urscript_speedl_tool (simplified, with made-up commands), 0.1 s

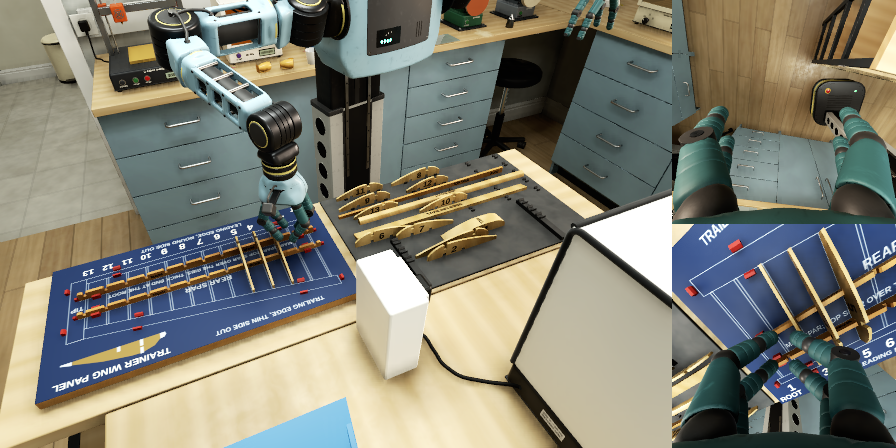R -110 546 612, 0 100 0, -99 0 17, 11, tips 19 -14 131, 19 14 131, -19 13 131, -19 -14 131. L 669 371 1198, 0 100 0, -83 0 -55, 112, tips 19 66 131, 19 -66 131, -19 -66 131, -19 66 131. Base. Camera 1482, -2 66 75, 100 3 0

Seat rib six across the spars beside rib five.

right: speedl(in_tool([-0.065, -0.121, 0.004, 0.00, 0.00, 0.70]), a=5)
right: rq_move(229)
right: set_thumb([0.000, 0.000, 0.000])
right: set_index([0.000, 0.000, 0.000])
right: set_middle([0.000, 0.000, 0.000])
right: set_ring([0.000, 0.000, 0.000])
left: speedl(in_tool([0.000, 0.000, 0.000, 0.00, 0.00, 0.00]), a=5)
left: rq_move(0)
left: set_thumb([0.000, 0.000, 0.000])
left: set_index([0.000, 0.000, 0.000])
left: set_middle([0.000, 0.000, 0.000])
left: set_ring([0.000, 0.000, 0.000])
set_base([0.000, 0.000, 0.00])
